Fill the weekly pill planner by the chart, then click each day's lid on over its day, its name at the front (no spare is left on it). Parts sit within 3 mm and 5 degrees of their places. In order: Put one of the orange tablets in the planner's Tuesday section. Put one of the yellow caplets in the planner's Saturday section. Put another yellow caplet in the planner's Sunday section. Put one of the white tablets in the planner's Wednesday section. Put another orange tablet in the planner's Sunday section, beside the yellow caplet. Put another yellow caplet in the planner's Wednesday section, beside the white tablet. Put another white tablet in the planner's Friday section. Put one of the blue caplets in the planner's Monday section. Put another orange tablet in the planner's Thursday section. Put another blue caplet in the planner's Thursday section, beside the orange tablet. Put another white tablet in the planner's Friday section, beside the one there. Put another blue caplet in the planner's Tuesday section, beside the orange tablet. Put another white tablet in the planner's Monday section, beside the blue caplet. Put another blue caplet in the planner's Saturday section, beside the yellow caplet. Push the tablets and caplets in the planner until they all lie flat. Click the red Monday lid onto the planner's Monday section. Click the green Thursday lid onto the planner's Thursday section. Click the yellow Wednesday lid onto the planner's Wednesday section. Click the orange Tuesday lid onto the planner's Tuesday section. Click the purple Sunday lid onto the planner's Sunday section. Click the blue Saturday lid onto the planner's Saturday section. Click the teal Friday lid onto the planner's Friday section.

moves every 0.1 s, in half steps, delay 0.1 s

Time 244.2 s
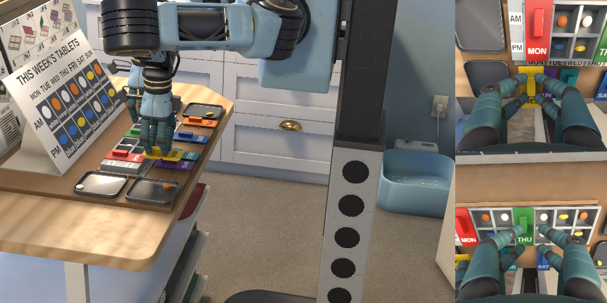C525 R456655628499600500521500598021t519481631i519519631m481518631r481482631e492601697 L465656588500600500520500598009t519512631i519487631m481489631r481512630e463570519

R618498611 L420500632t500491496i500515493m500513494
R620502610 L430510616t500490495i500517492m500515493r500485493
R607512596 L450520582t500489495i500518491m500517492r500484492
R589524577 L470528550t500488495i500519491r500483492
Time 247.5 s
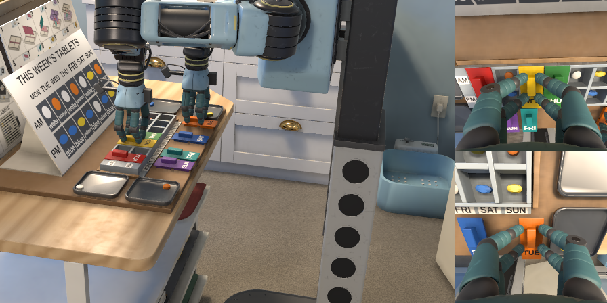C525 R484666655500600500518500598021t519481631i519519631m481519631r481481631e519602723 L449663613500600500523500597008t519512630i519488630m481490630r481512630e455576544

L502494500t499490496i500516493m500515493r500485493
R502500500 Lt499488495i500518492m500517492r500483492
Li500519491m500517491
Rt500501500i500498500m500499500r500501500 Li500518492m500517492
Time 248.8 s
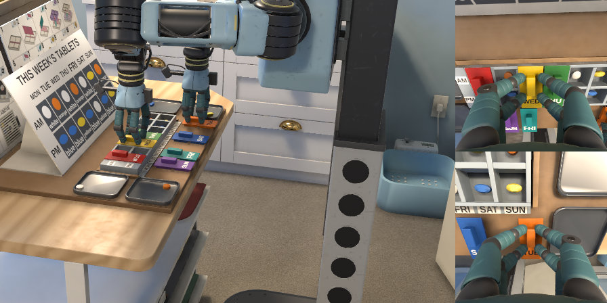C525 R485667655500600500518500598009t519487631i519513631m481512631r481487631e519602723 L449663614500600501523499597018t519518631i519484631m481485631r481518631e455576544

R502480498 L502478498m500497500
R499458492t500509497i500485494m500488495r500512495 L504466491t500501500r500501500
R491436485 L511454480
R475432464 L520456454
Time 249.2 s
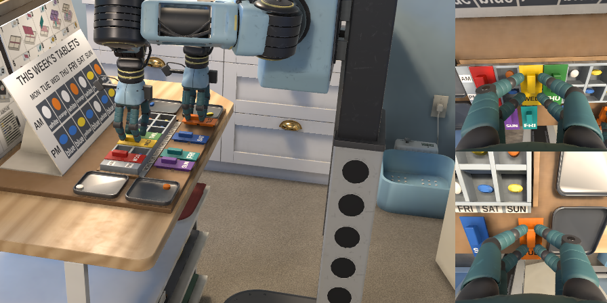C525 R484663655500600500518500598009t519488631i519512631m481512630r481488630e518600723 L449659613500600501523499597020t519518631i519482631m481482631r481518631e456574542

R456444437500500500500i500484493 L531464423498498500500i500499500r500501500
R434464406t500511496i500482492m500485494r500515494e401506424 L543478392m500499500
R415480381500502500500t500509496i500485493m500488495r500512495e386510397 L551488369500496500500t500501500
R404490365i500484493m500487494r500513494 L557494355500496498500
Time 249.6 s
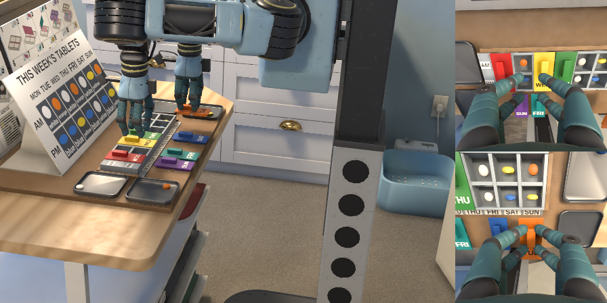C525 R479655648500600500518500598009t519488631i519513631m481512631r481488631e509600717 L453654604499600500522500597021t519518631i519481631m481482631r481519631e458570533

R399496356t500511495i500482491m500485493r500515493 L562496350500496498500
R398498354t500512495i500480490m500483492r500517492 L559496363e582502369
R398498354498502502500i500479490 L554498382498496498500e584512383
R407502367 L543498411e573518411
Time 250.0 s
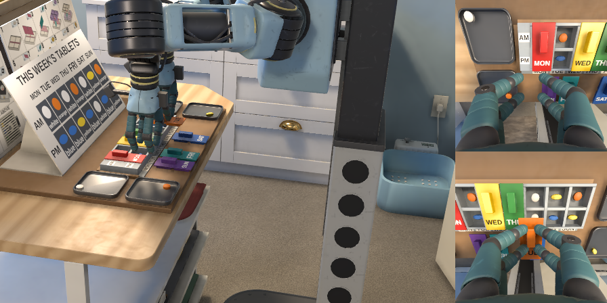C525 R463654627501600501519499598008t519488631i519512631m481512630r481488630e492601697 L461653581499600501521499598022t519519631i519481631m481481631r481519631e468570510

R418510383499502504500r500517492 L531500435e561526432
R438520414 L521500462
R460528446 L513500479
R479524473
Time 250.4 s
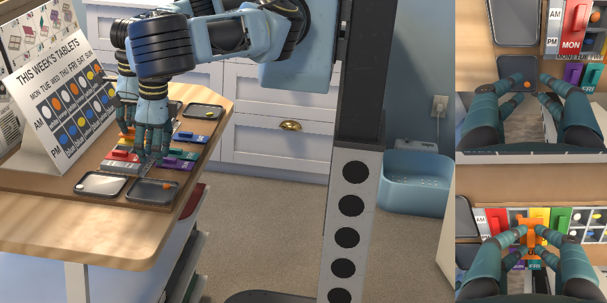C525 R449656607501600501520499598008t519488631i519512631m481511630r481488630e484600675 L466653569500600501519499598022t519519631i519481631m481481631r481519631e479573498

R492516489 L504498499
hold
Rt499508497i500485494m500488495r500512495
hold
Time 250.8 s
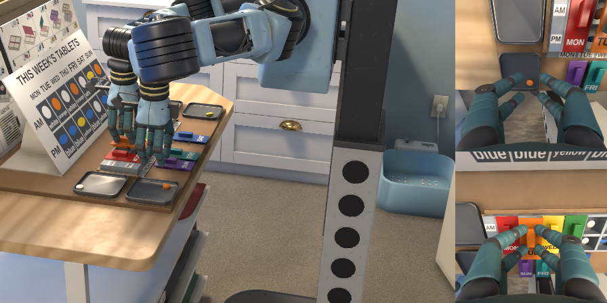C525 R447659603500600501520499598008t519488631i519512631m481511630r481488630e484601670 L467653568500600500519500598022t519519631i519481631m481481631r481519631e480574497

R502500502
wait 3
R503500504 L503498504
hold
hold
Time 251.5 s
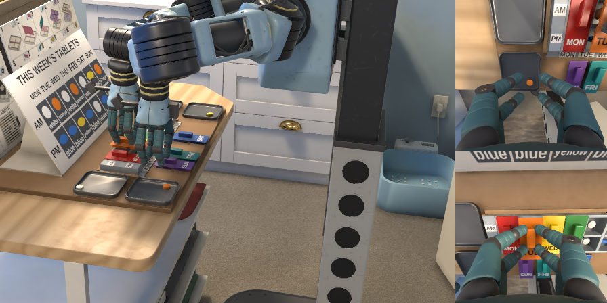C525 R446659603500600501520500598009t518488631i519512631m481512631r481488631e484601670 L467653568500600500519500598022t519519631i519481631m481481631r481519631e480573497

L503500504
hold
hold
hold
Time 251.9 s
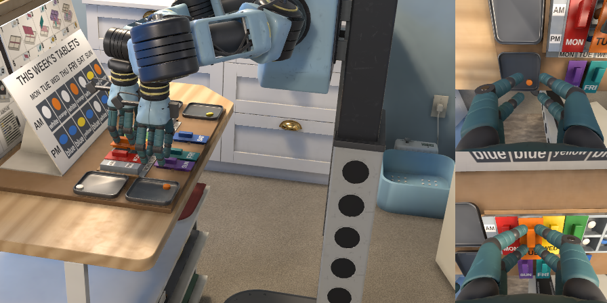C525 R447659604500600501520500598009t518488631i519512631m481512631r481488631e484601670 L467653568500600500519500598022t519519631i519481631m481481631r481519631e479573497

R502502502
R504508501
R504512499
R502514500
R502516502
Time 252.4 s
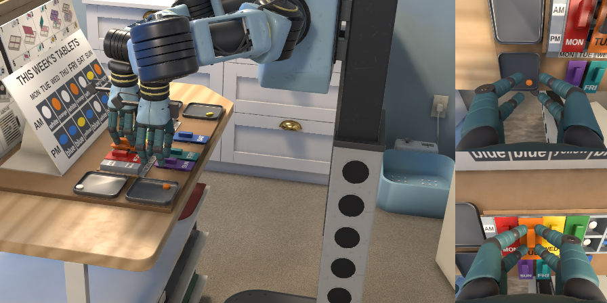C525 R447660604500600501520500598009t518488631i519512631m481512631r481488631e484602670 L467653569500600500519500598022t519519631i519481631m481481631r481519631e479573497

R502518502
R502520502
R502522502498500500500
R502518502t500509496i500484492m500487494
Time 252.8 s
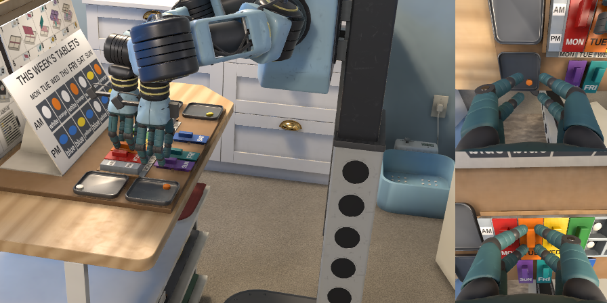C525 R447663603500600501520500598009t518488631i519512631m481512631r481488630e484603670 L467653568500600500519500598022t519519631i519481631m481481631r481519631e479573497

Rt500510496i500482492m500485493r500514494
R502508502t500512495i500481490m500484492r500516492
R500500502t500513495i500480491m500483492r500518492
R500494502
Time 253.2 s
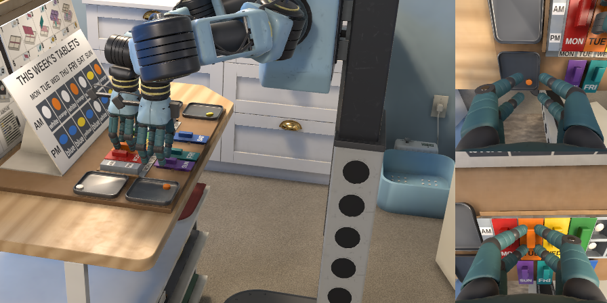C525 R447663603499600500520500598008t519488630i519512631m481511630r481488630e484603670 L467653569500600500519500598022t519519631i519481631m481481631r481519631e479573497

R500490502
hold
hold
hold
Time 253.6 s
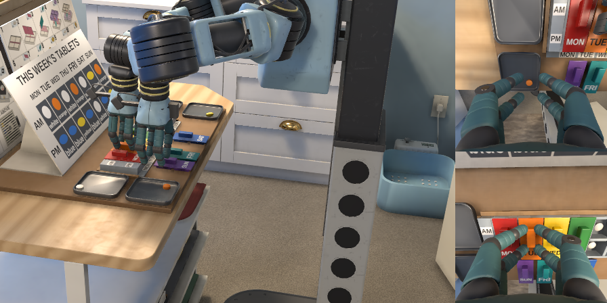C525 R447662603500600500520500598008t519488631i519512631m481511630r481488630e484603670 L467653568500600500519500598022t519519631i519481631m481481631r481519631e479574497

R502494502
hold
hold
hold
